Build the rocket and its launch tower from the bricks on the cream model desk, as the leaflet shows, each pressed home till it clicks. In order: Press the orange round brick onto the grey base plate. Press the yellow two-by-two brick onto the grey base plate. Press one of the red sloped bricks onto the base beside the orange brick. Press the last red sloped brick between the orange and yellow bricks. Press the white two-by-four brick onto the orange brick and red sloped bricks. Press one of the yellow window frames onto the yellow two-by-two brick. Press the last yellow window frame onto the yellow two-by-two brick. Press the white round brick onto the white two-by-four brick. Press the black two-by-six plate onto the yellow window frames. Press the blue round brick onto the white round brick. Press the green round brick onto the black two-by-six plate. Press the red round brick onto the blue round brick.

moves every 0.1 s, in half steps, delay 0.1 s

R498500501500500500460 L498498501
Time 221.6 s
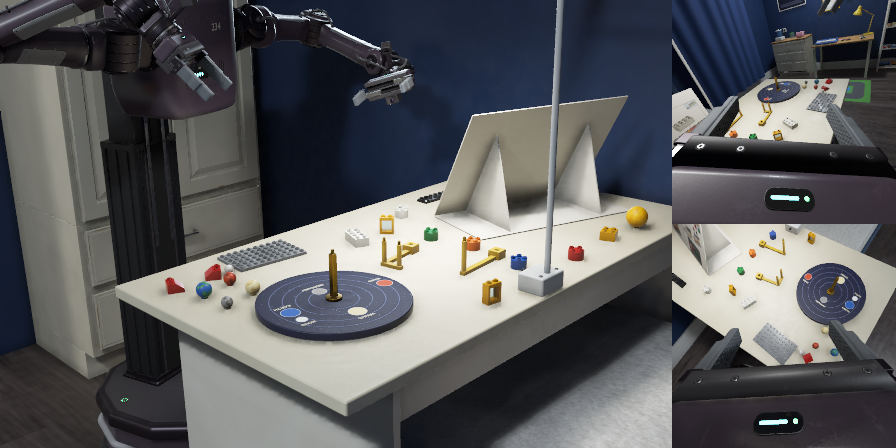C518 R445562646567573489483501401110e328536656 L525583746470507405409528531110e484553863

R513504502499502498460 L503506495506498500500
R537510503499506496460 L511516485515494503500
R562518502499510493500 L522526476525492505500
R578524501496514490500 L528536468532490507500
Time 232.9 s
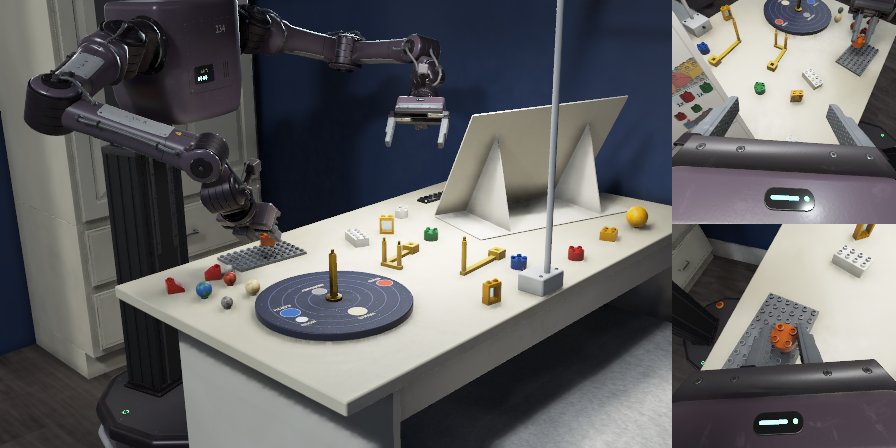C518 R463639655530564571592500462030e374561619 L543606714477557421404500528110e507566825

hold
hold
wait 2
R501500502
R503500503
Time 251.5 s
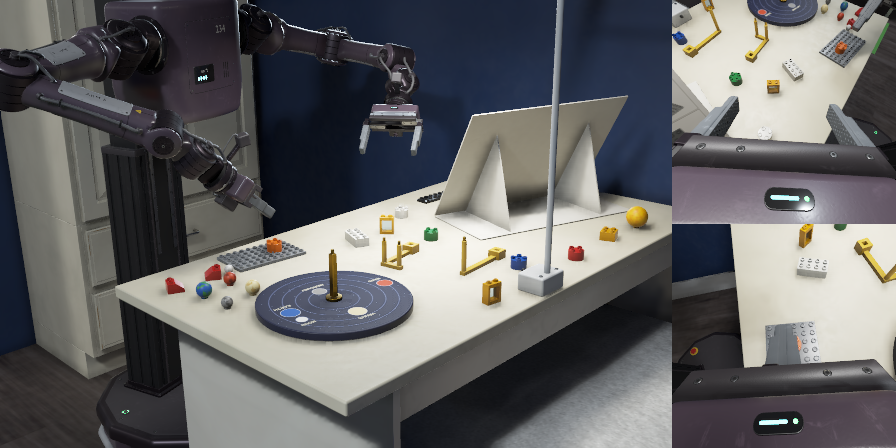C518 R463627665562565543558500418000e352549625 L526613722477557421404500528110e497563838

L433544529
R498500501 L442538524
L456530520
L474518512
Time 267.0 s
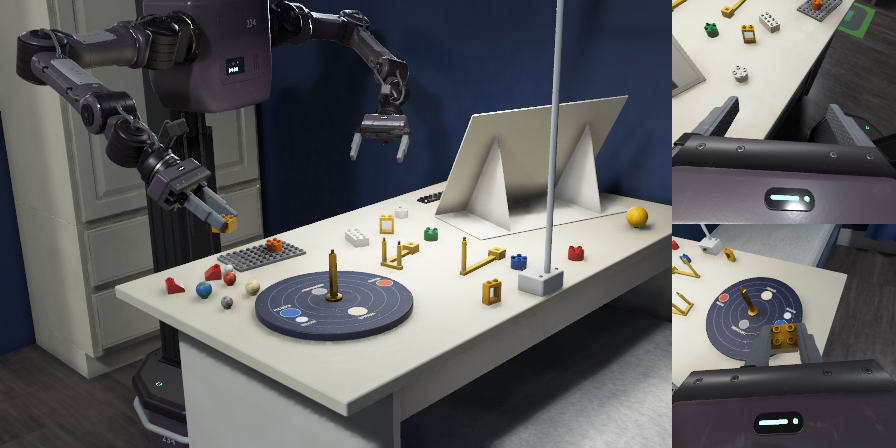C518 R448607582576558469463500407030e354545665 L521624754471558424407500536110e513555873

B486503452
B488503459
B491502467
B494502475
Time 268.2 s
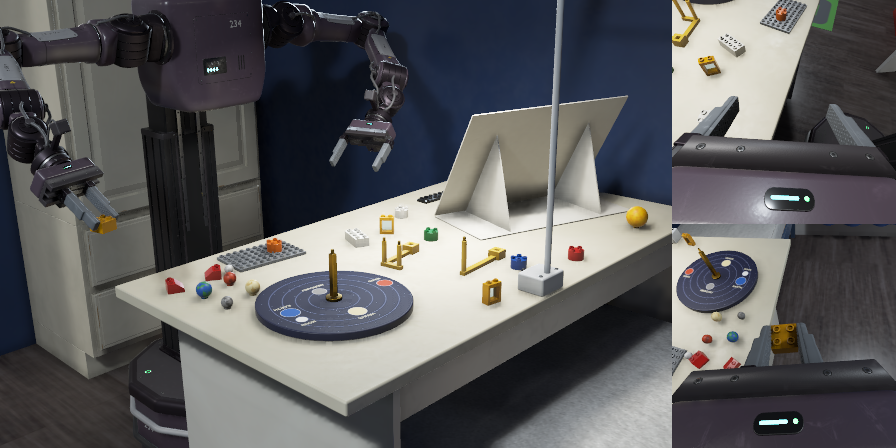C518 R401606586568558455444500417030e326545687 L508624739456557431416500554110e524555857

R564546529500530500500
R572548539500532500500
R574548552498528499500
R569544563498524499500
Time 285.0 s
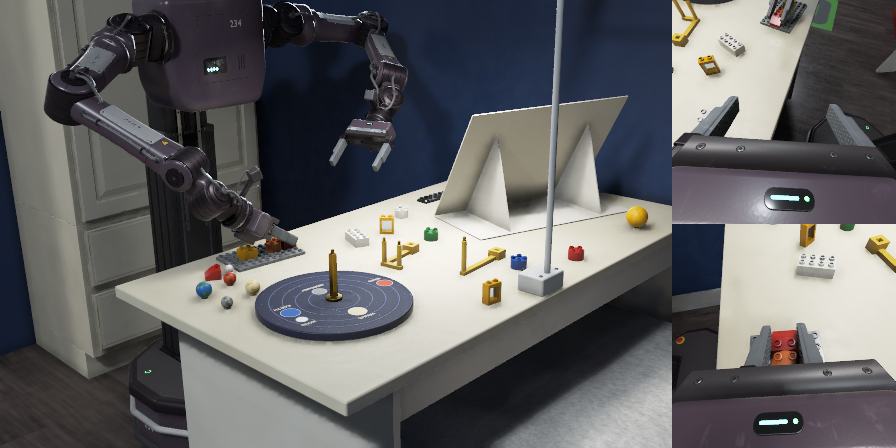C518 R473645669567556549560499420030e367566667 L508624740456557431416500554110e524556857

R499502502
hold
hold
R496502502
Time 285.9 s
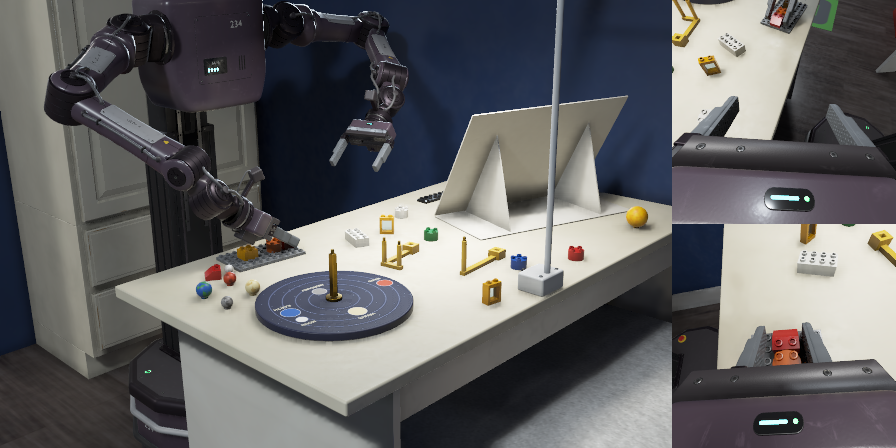C518 R473645669566557549560500420044e367565667 L508624740456557431416500554110e524555858

hold
R499482502
R497464498
R488450490497502501497
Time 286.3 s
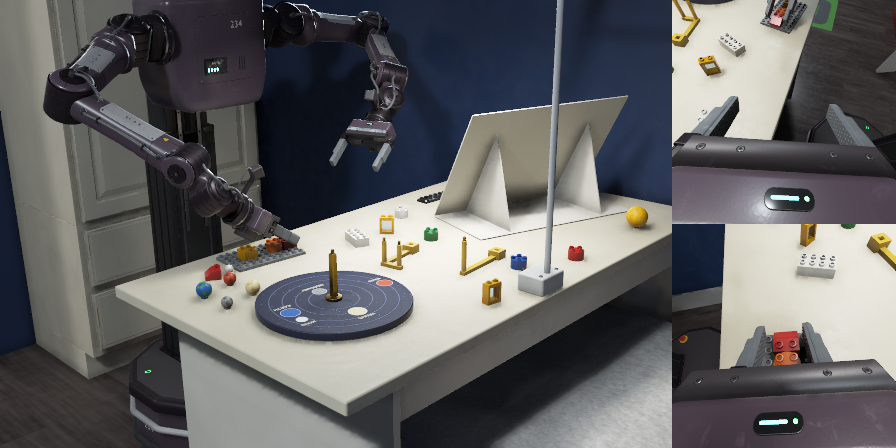C518 R473643669566558549560500420044e366565667 L508624740456557431416500554110e524555858

R475448479498506503497
R454462457497514505500
R435480438496522507500
R426490430496524507500
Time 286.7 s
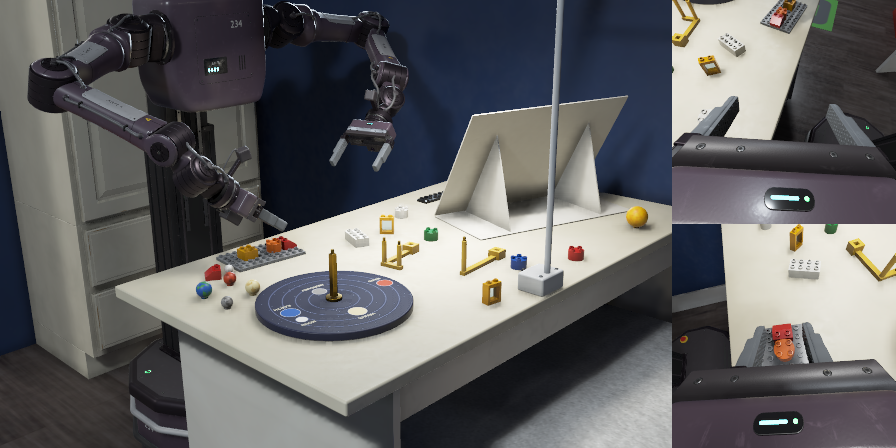C518 R466634661567561542553500415042e359559668 L508624740456557431416500554110e524555858

R425494428495524508500
R426494430496524510500
R427494428496524510500
R426494427496524510500
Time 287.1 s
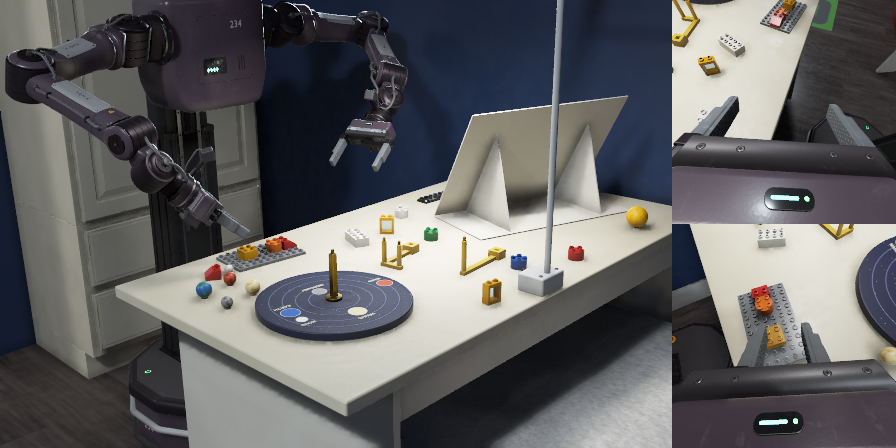C518 R449632645570567527536500407041e347555672 L508624740456557431416500554110e524555858

R427498432496522510500
R442510446497518508500
R458522462498514506500
R479516482
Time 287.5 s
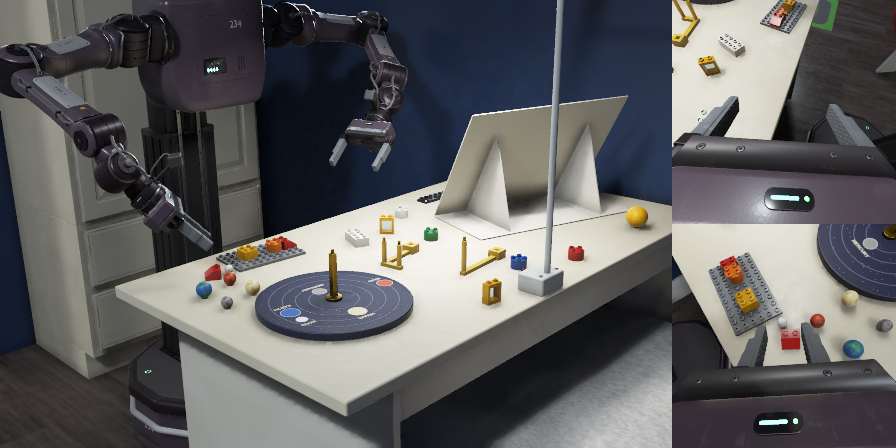C518 R435633631569571515521500402041e341553675 L508624740456557431416500554110e524555858

R493504496499502502500
hold
R501498503
R503500502499500497500
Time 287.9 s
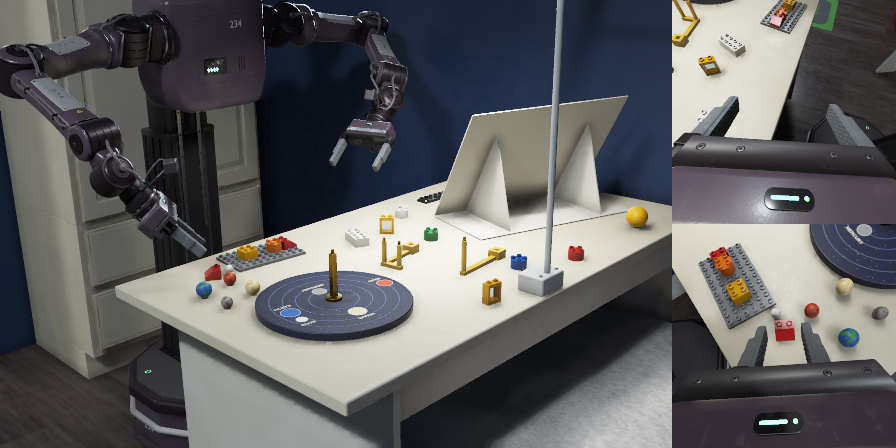C518 R433635630568572513519500402041e340553675 L508624739456557431416500554110e524555858

R516510505501502491500
R527520510502502485500
R527532510502502485500
R517542506502502489500e521516490
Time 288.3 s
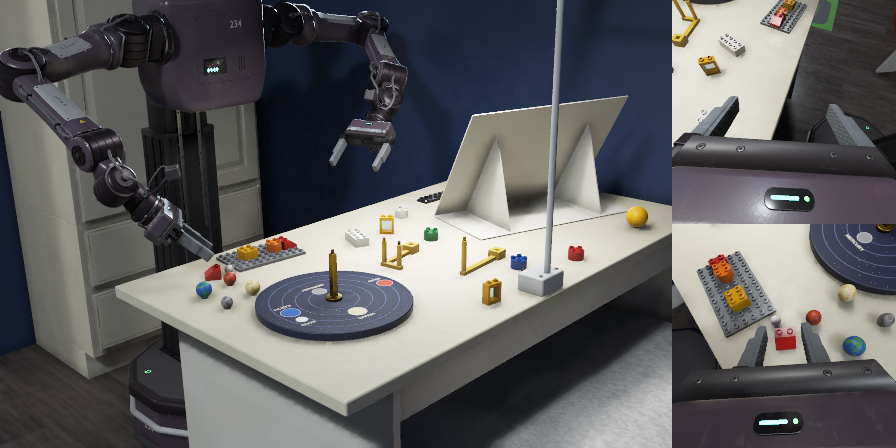C518 R437638631573567513518500402041e341555675 L508624740456557431416500554110e524555858

R508538503
R503526502
R498516503
hold
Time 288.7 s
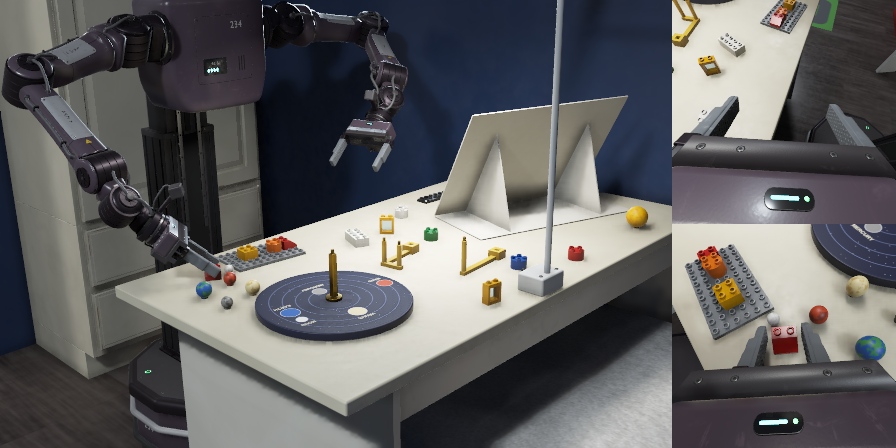C518 R439646631576564513518500402041e345558673 L508624739456557431416500554110e524555858

hold
hold
R500498500500500500460
hold
hold
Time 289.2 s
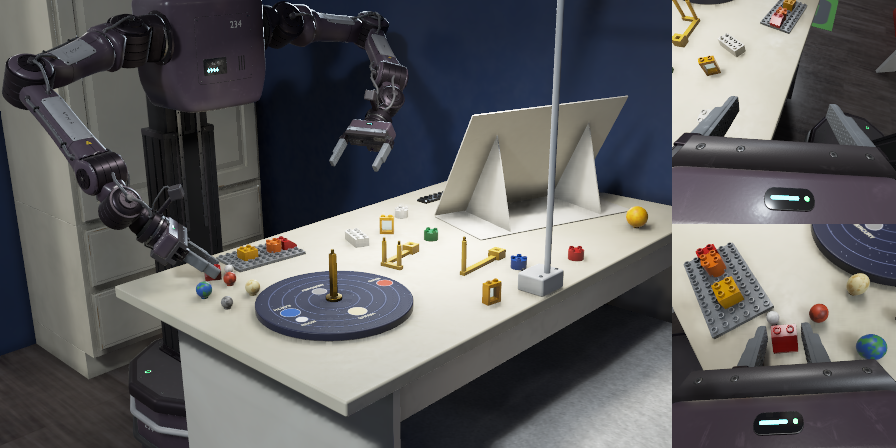C518 R439646631576564513518500402041e345558673 L508624740456557431416500554110e524555858

hold
hold
hold
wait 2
R499480502
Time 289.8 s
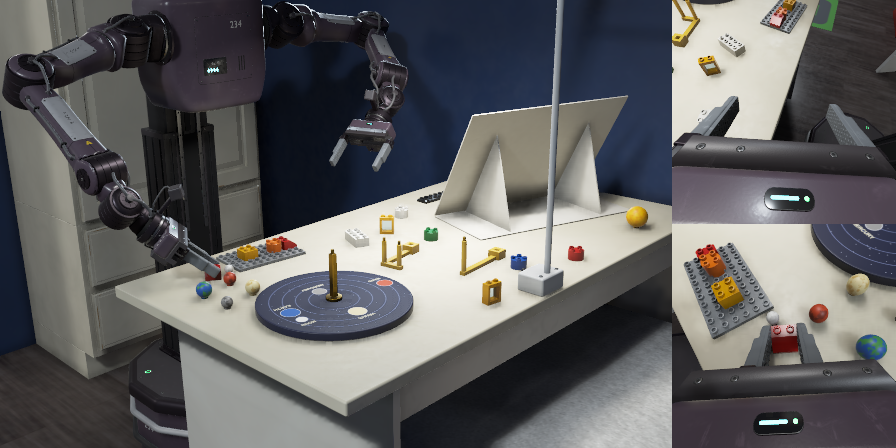C518 R439646631576564513518500402030e345558673 L508624739456557431416500554110e524555858

R501462506500498500500
R510454521500490500500
R520456536500480500500
R530468550500470500500
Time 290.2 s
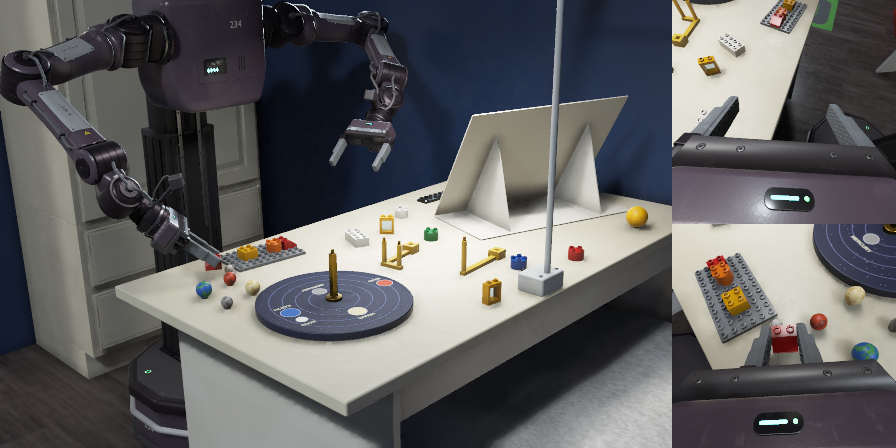C518 R440640633575564516520500402030e343556674 L508624739456557431416500554110e524555858

R535482560500466500500
R536488563500464500500
R533488564500464500500
R528498553500470500500
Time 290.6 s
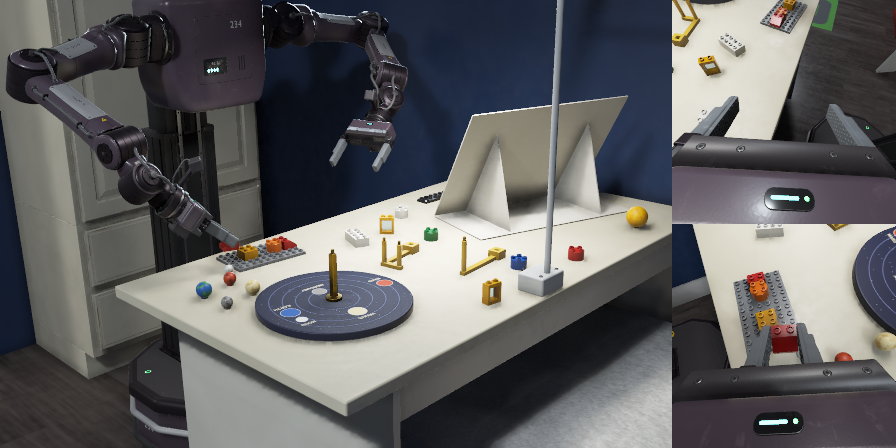C518 R447635645569564533544500410030e348555671 L508624739456557431416500554110e524555858

R522508540500476500500
R512508522500486500500
hold
hold
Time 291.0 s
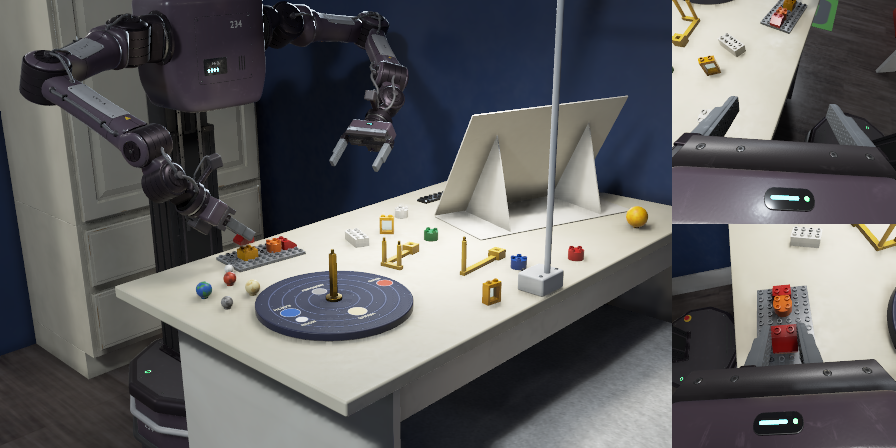C518 R453636653562564545559500420030e356555668 L508624740456557431416500554110e524555858

hold
R506498509496500507500
R516498515490500512500
R523500519488500516500
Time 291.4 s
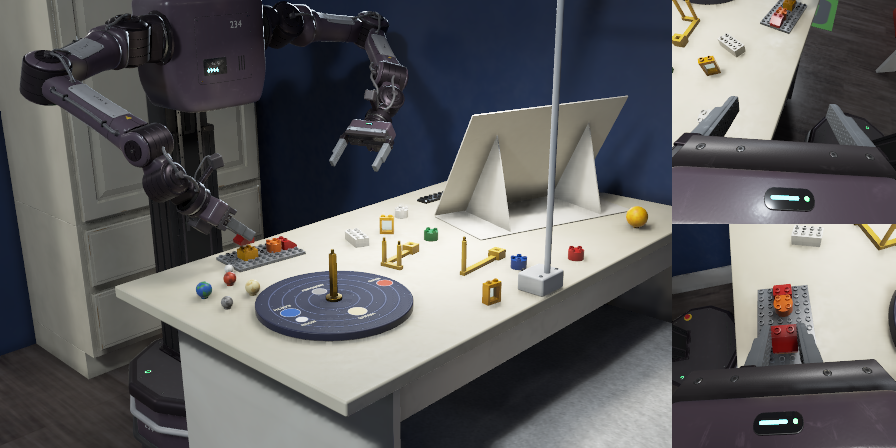C518 R453636654561566545559500419030e356555668 L508624740456557431416500554110e524555858

R525500521487500518500
R520502517488500516500
R515504514491500511500
R510508511495502508500
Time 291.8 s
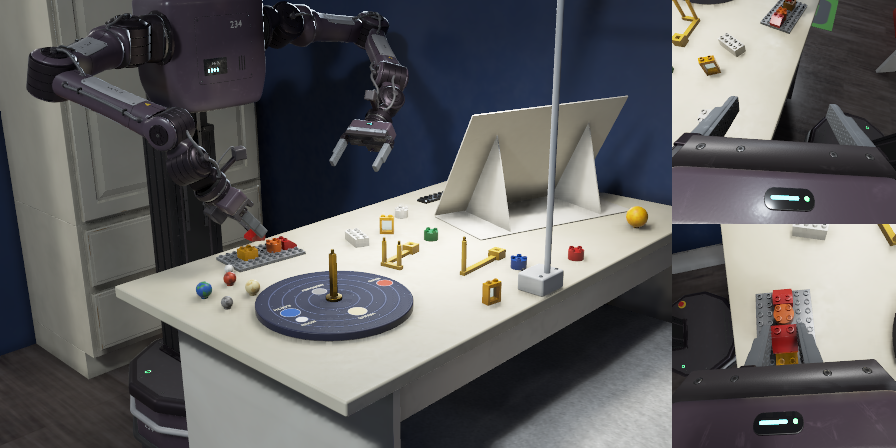C518 R458636658552577538560499420030e360554666 L508624740456557431416500554110e524555858

R507510507496500507500
R502512504
R499512502
R499510502
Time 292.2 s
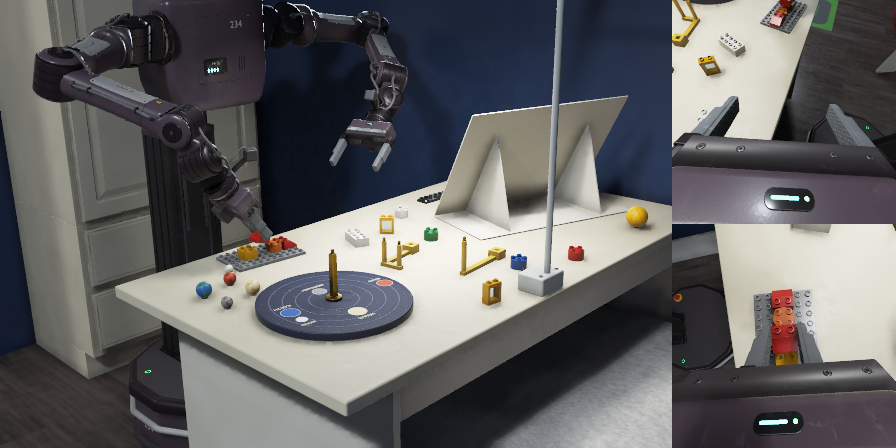C518 R460639659548580535559500420030e363554665 L508624740456557431416500554110e524555858

R499508502
R502504504501500498500
R504500505504500493500
R502498504511502483500
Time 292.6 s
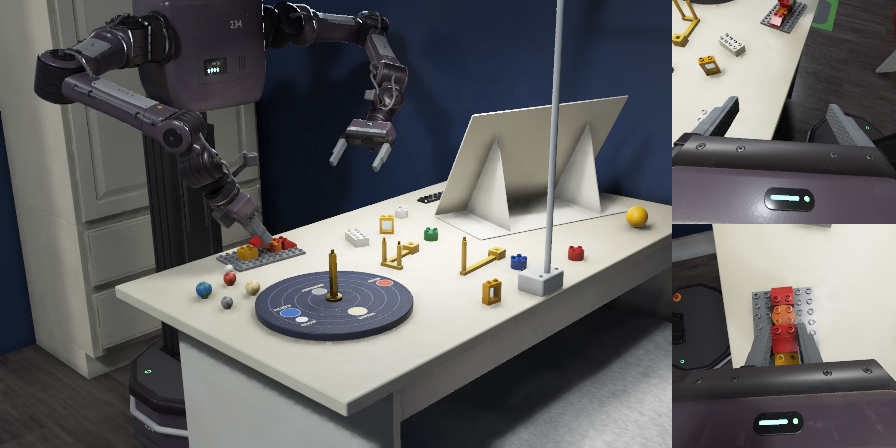C518 R460641659548580536559500420030e364555665 L508624740456557431416500554110e524555858

R499500502518502476500
R496504500518500476500
R496508500512500481500
R497506501506500490500
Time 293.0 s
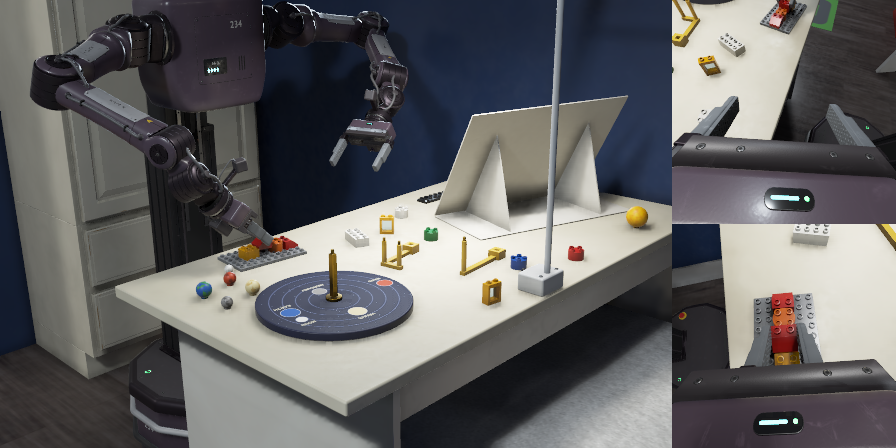C518 R461641659560568543559500419030e361558667 L508624740456557431416500554110e524555858

hold
hold
hold
R499504502
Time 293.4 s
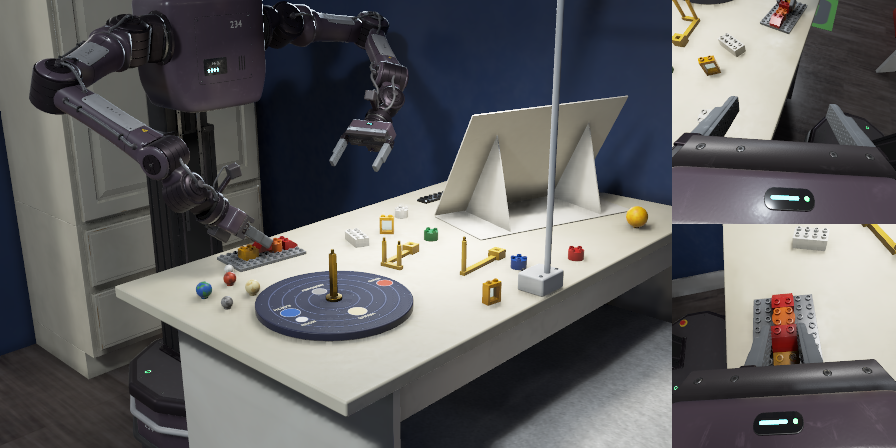C518 R461642659562564545559500419030e360560667 L508624740456557431416500554110e524555858

R501508503500498500500
R501510503
R499510502
R496512502
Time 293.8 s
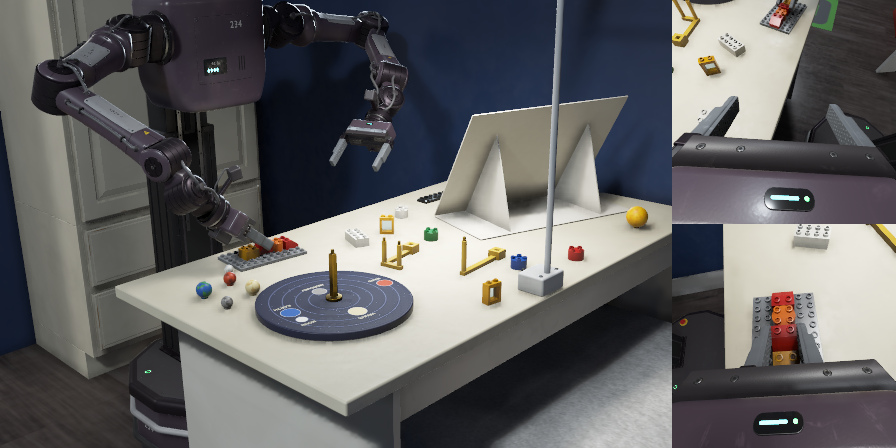C518 R461644659562564546560500420030e361560667 L508624740456557431416500554110e524555858

R495520504
R494526506
R493528507499500502500
hold
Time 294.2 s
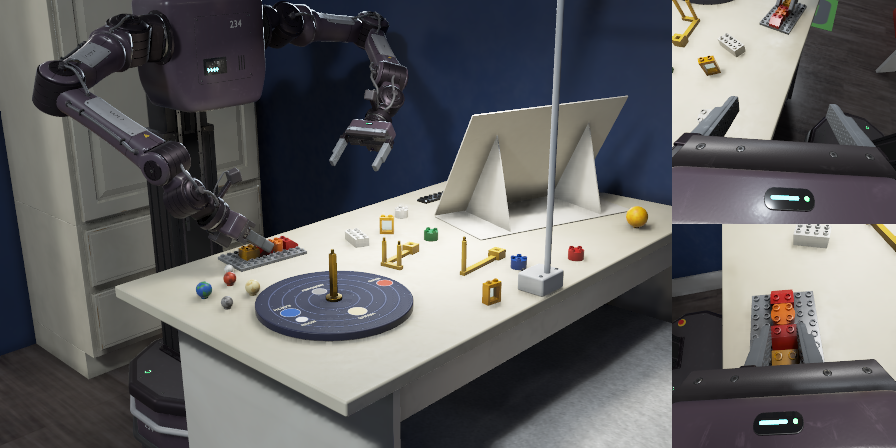C518 R461645659563563546560499420030e362561667 L508624740456557431416500554110e524555857

hold
R495516504
R497506501
R497504501
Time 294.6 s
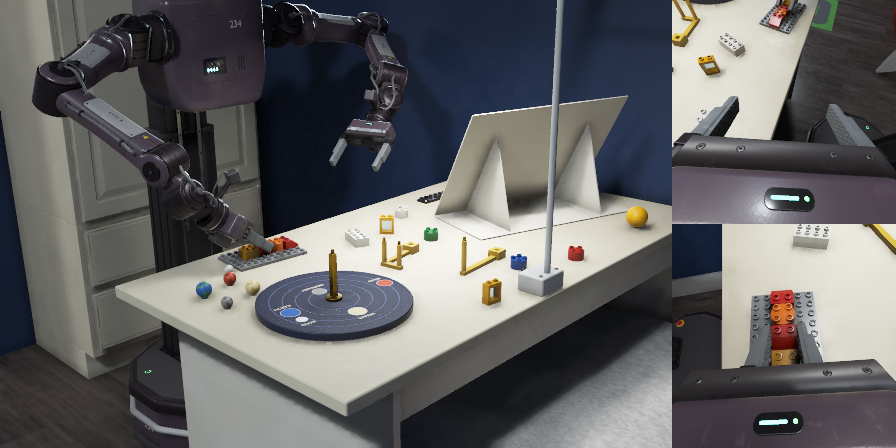C518 R461645659564562546560498420030e361561667 L508624740456557431416500554110e524556857

hold
hold
hold
R496504502500500504514
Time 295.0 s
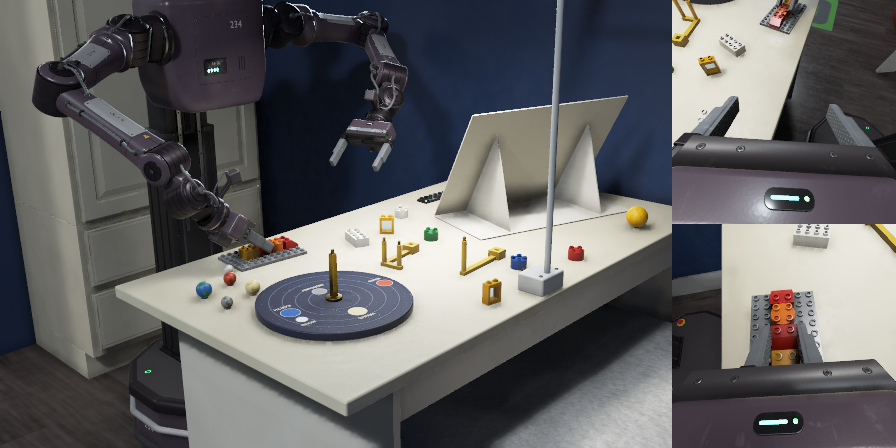C518 R461645659563563546560498420030e361561667 L508624740456557431416500554110e524555858

hold
hold
hold
hold
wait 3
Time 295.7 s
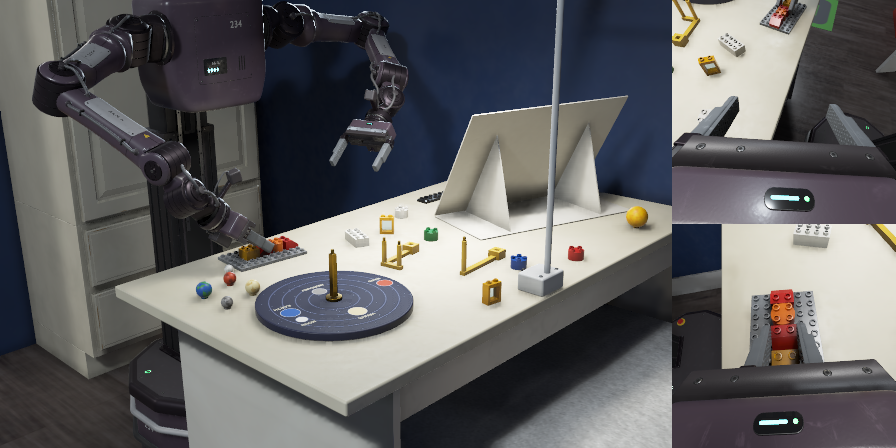C518 R461645659563563546560499420030e361561667 L508624740456557431416500554110e524555858

R499500502
R500496500500500500500
hold
hold
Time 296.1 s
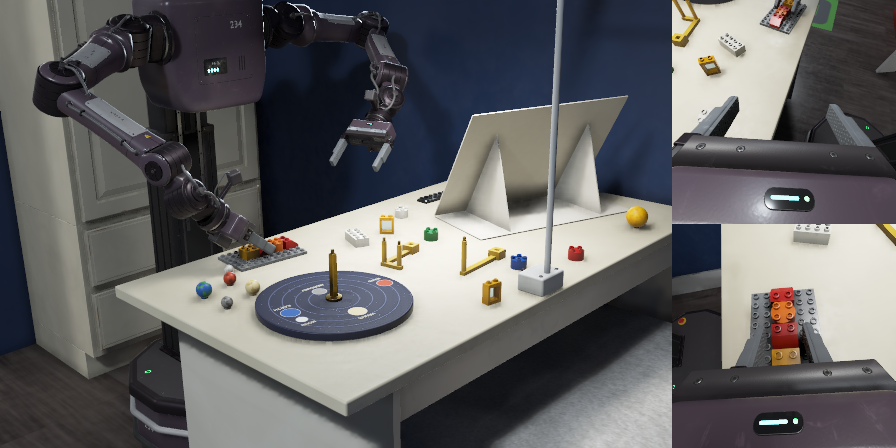C518 R461645659562564546560499420044e362561667 L508624740456557431416500554110e524555858

R499500502
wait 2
R499480502500500500539
R502460504500502500500
R518446509500504500500
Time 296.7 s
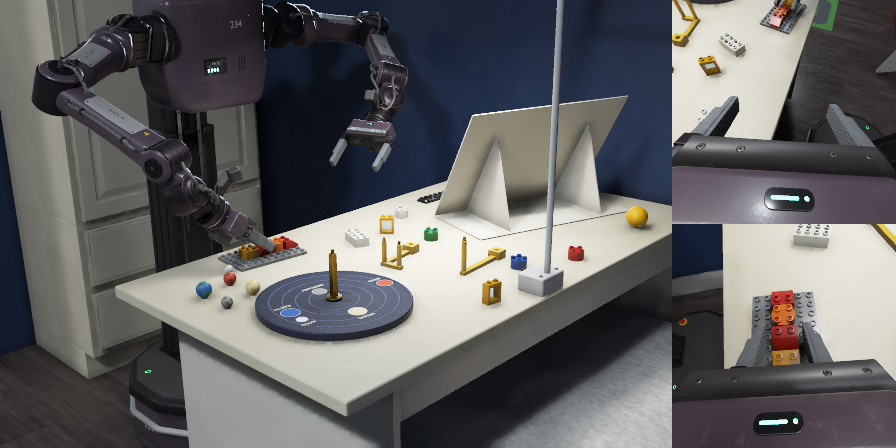C518 R461643659562563546560499420044e361560667 L508624739456557431416500554110e524555858

R538446515501508498500
R569462525502512497500
R592482535502516497500
R602490537503518495500
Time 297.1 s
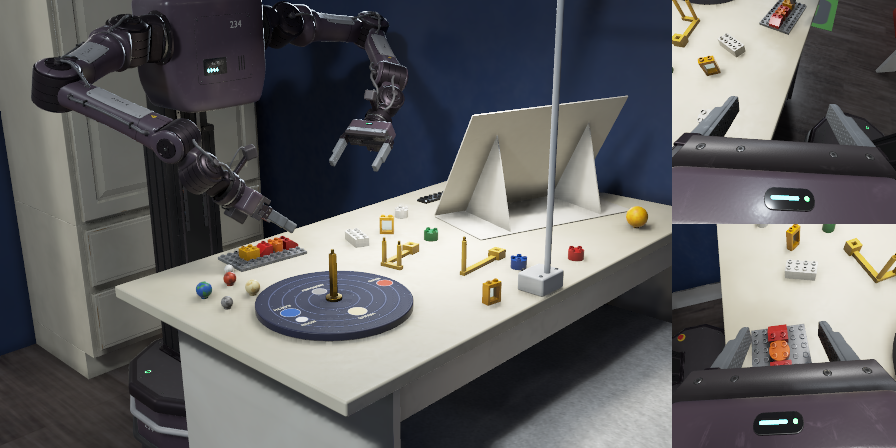C518 R473634664566562542554500416083e361559667 L508624740456557431416500554110e524555858

R604490538503520495500
R601490538503520495500
R598494536502520494500e562522499
R579508529500516496500
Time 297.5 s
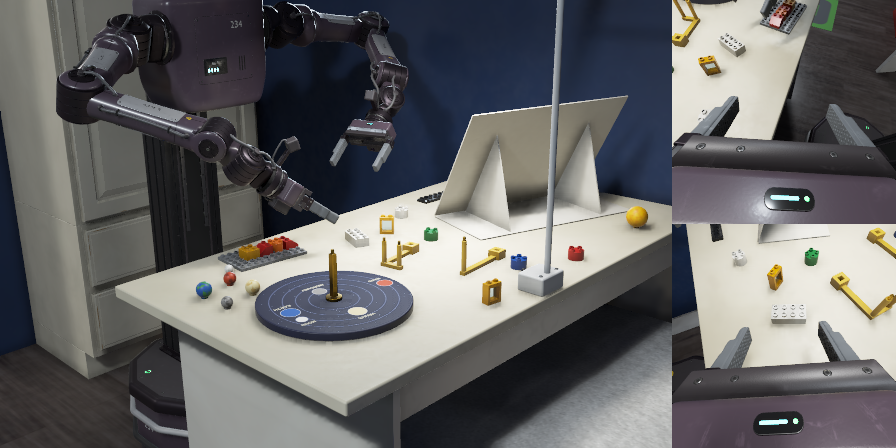C518 R496632672574559533541500409083e372565666 L508624740456557431416500554110e524555858

R556518519499512497500
R527516510
R505506503
hold
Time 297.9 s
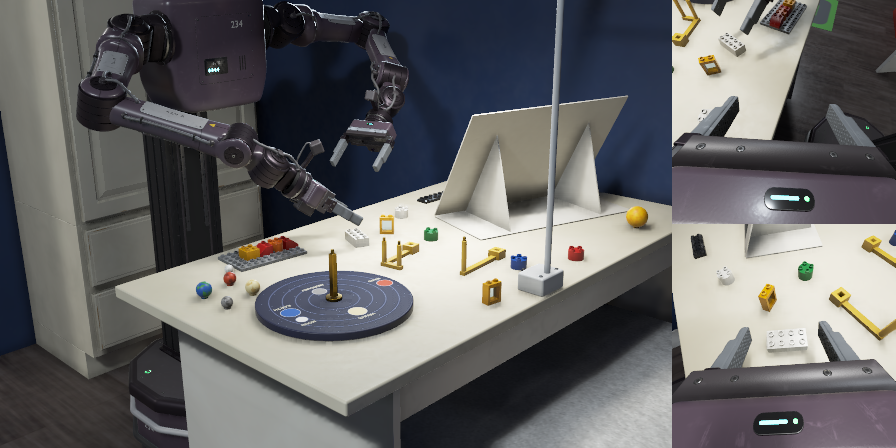C518 R507635675577558528534500406083e382569667 L509624740456557431416500554110e524555858

hold
R497498501
hold
R496498507
R490498520501500498500
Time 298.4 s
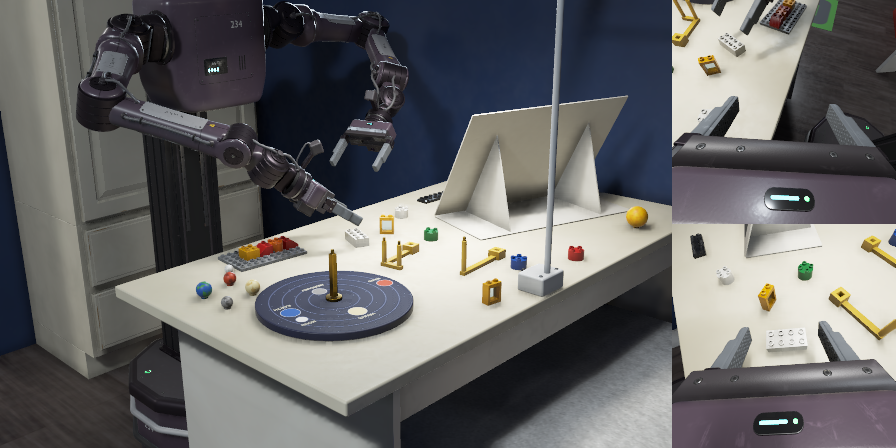C518 R506635675577558528534500406083e382569667 L509624740456557431416500554110e524555858

R488498523
hold
R496498502
hold
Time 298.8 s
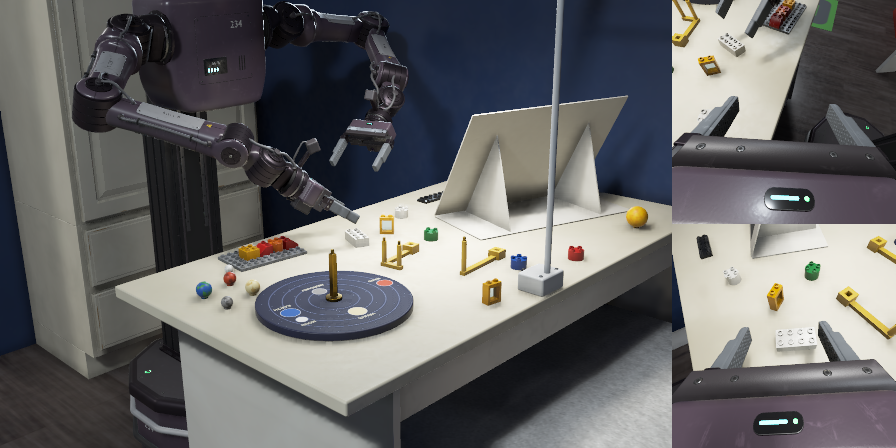C518 R505635679577557528534500406083e380569667 L508624740456557431416500554110e524555858

hold
R503498488
R507500474
R505498482
R499498494
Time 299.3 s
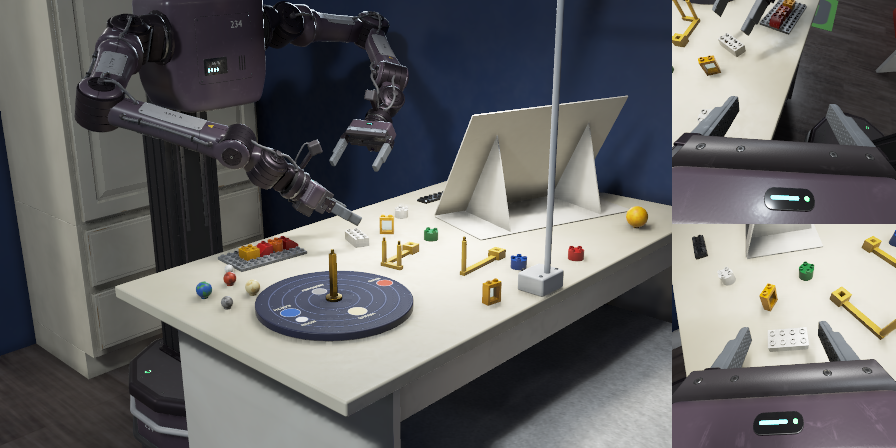C518 R506635675577557528534500406083e381569667 L508624740456557431416500554110e524555858

hold
hold
R515514507499500502500
R529530511
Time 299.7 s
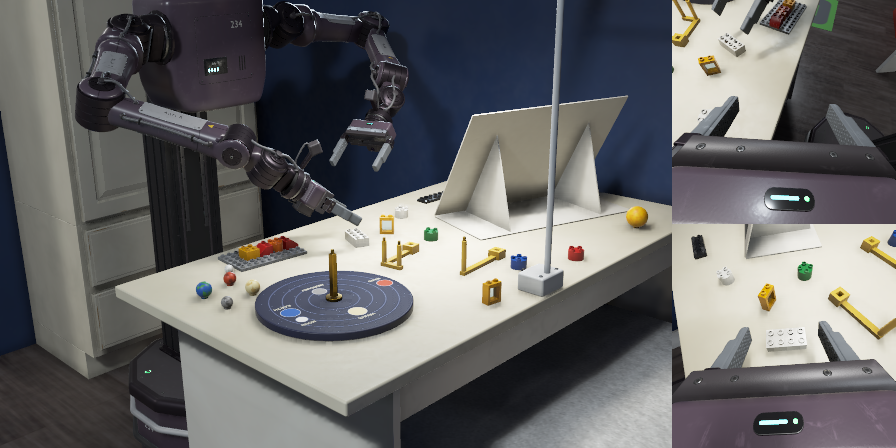C518 R506635675577557528534500406083e381569667 L508624740456557431416500554110e524555858

R524538511
R510540504
R499534502
R496522502
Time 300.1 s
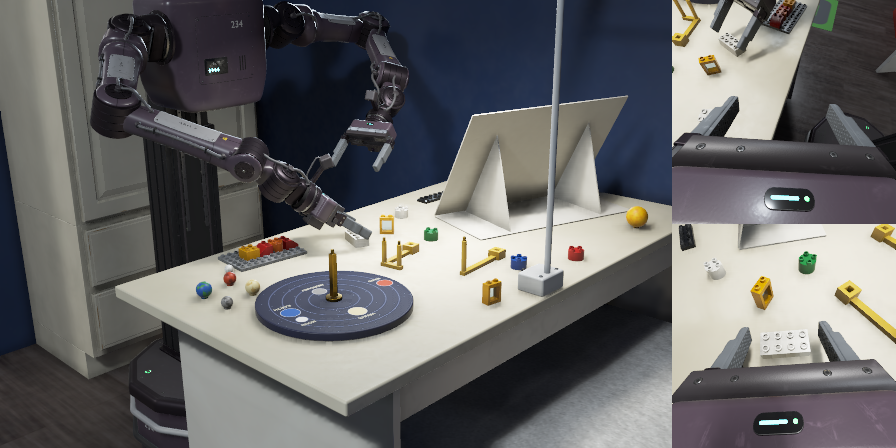C518 R511644676577558528534500406083e388573668 L509624740456557431416500554110e524555858

R496512502
hold
hold
hold
R498498499500500500460
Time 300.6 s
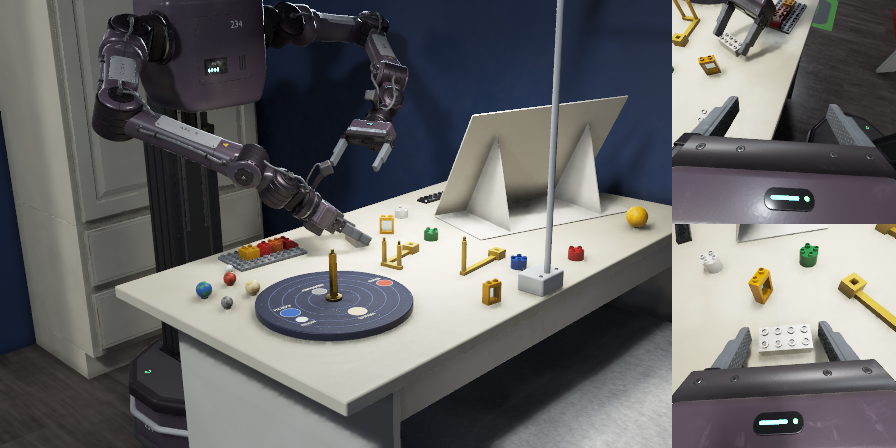C518 R511646677577558528534500406083e388575669 L509624740456557431416500554110e524555858

R498498499500500500460
R497498501500500500460
hold
R497498501500500500460
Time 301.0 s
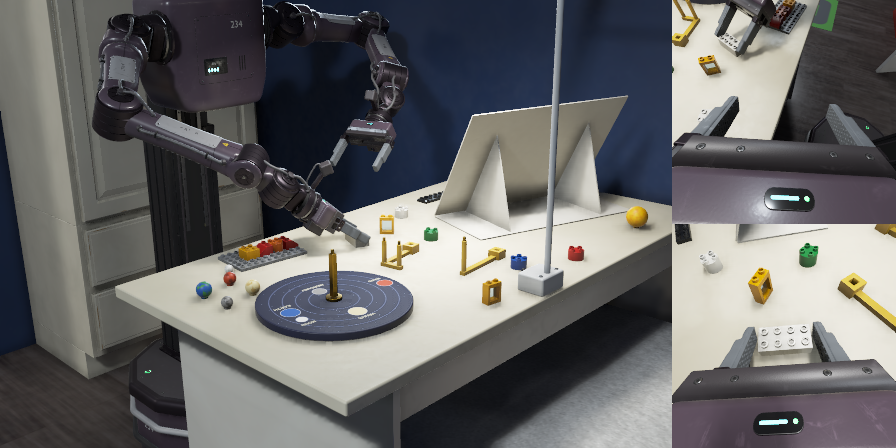C518 R511646677577558528534500406063e389574669 L509624740456557431416500554110e524555858

R497498501500500500490
R497498501500500500490
R498498499500500500490
hold
R499498502
hold
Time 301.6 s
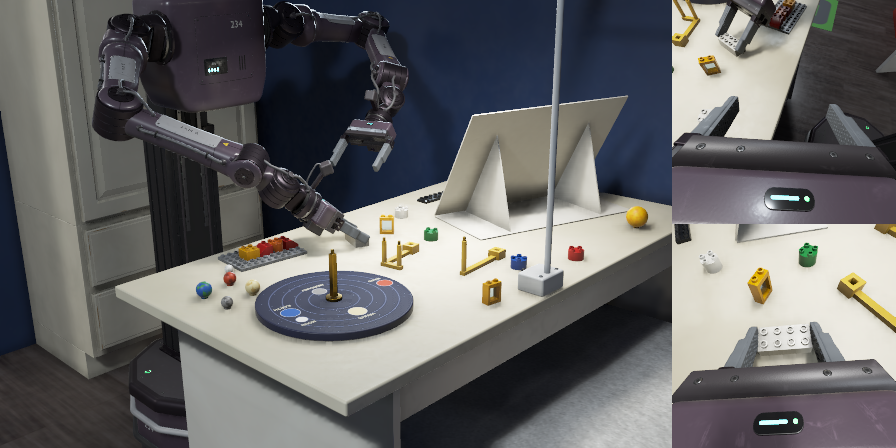C518 R511646677576558528534500406062e389574669 L509624740456557431416500554110e524555858

hold
hold
R497482501
R493464500501502498500
R483452496501510498500
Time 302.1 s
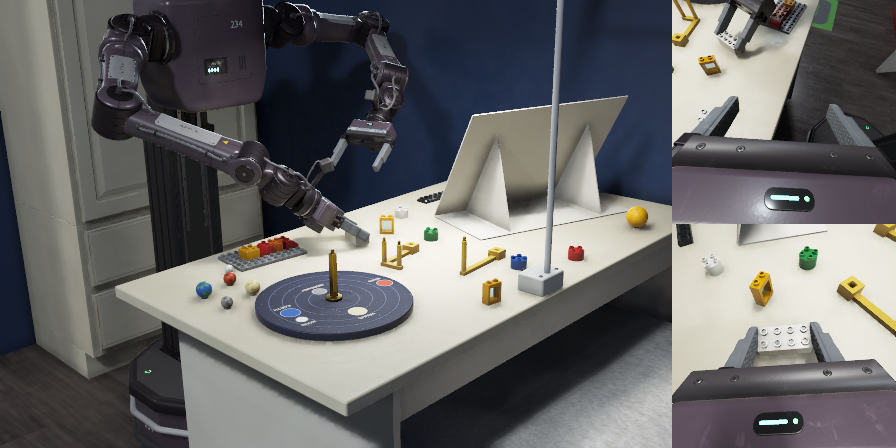C518 R511644677577558528534500406062e388574669 L509624740456557431416500554110e524555858

R472450496500520500500
R464454494500528500500
R457466494500534500500
R453474492498536499500
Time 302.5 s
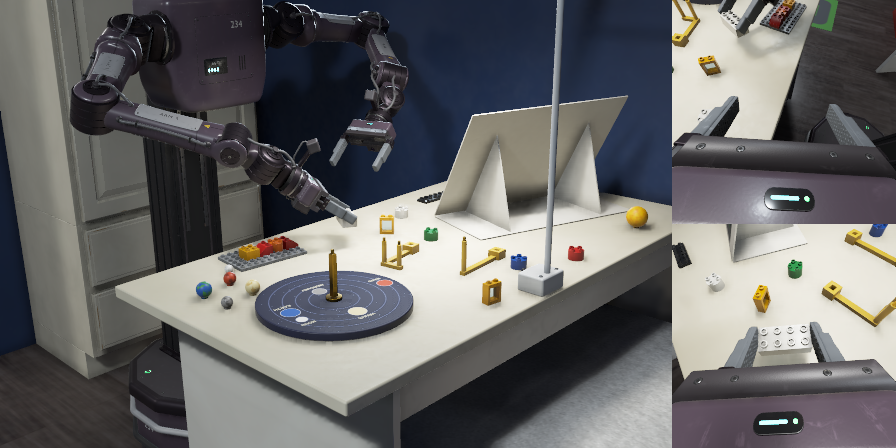C518 R505634675580558514517500401062e378571667 L508624740456557431416500554110e524555858

R453478492498534499500
R453482492501534498500
R453486492501536498500
R452490493500536500500
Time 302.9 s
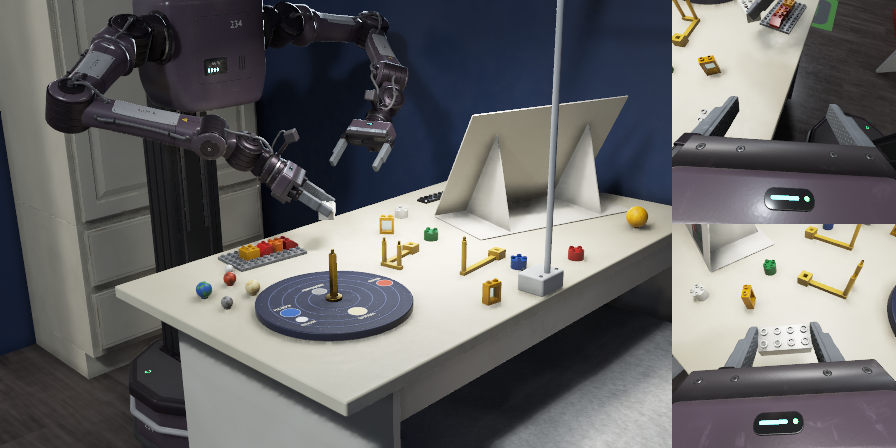C518 R494630673581558492490500401062e366570668 L508624740456557431416500554110e524555858

R452492493500536500500
R452494493500534500500
R449496494500534500500
R449498494498536499500
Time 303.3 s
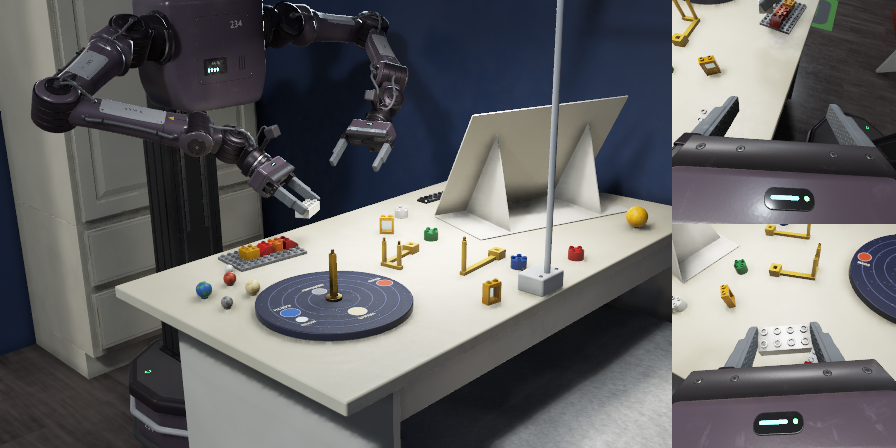C518 R482628672575558468460500408062e356569671 L508624740456557431416500554110e524555858

R450502492498536499500
R450504492500536500500
R449508494500536500500
R449512494500534500500
